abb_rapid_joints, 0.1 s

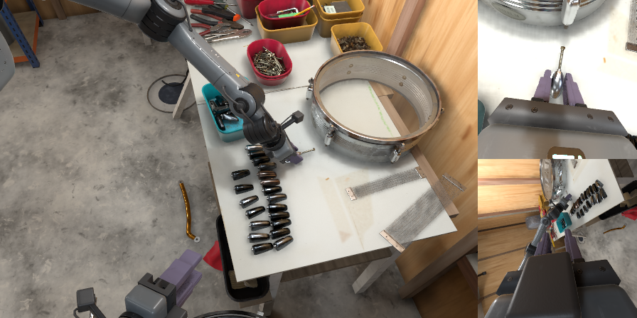R joints 53 64 -68 112 -29 19 140, 489 -116 348, 23 89 -40, 5 -42 -91, 30. L joints 40 37 -70 61 -22 -45 -69, 608 378 18, 48 31 -82, 54 -84 0, 26. Torso joints 664. Base. Camera 613 -285 939, -14 54 -83, 97 25 0
T_ROB_R: MoveAbsJ [53.2,63.6,-68.3,111.6,-29.0,19.0,139.5], vmax, fine, tool0;
T_ROB_R: g_MoveTo 29.8;
T_ROB_L: MoveAbsJ [40.3,36.5,-69.6,60.9,-21.6,-45.0,-69.5], vmax, fine, tool0;
T_ROB_L: g_MoveTo 26.3;
Set_torso [663.9];
Set_base [0.0,0.0,0.0];

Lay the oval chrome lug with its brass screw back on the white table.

T_ROB_L: MoveAbsJ [40.3,36.2,-69.5,60.5,-21.6,-45.3,-69.3], vmax, fine, tool0;
T_ROB_L: g_MoveTo 50.3;
